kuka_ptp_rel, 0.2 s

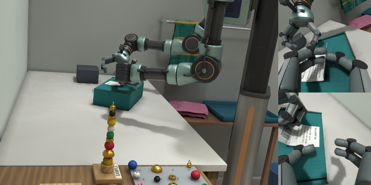R joints 18 -1 70 55 -83 -15, 537 -32 910, 9 83 -56, 97 5 24, 40, tips 0 -29 130, 12 28 131, -12 28 131. L joints -7 -4 89 70 -70 -31, 441 0 909, 29 -91 -31, -88 -13 -45, 0, tips 0 9 130, 12 -4 129, -12 -4 130. Torso joints 828. Base. Camera -96 1435 1270, 30 -92 -27, -94 -34 11

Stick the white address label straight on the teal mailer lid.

R: PTP_REL {A1 0.06, A2 -0.02, A3 -0.11, A4 -0.02, A5 0.02, A6 -0.02}
R: GRIP(40.5)
L: PTP_REL {A1 -0.34, A2 -0.35, A3 0.35, A4 -0.34, A5 0.46, A6 0.21}
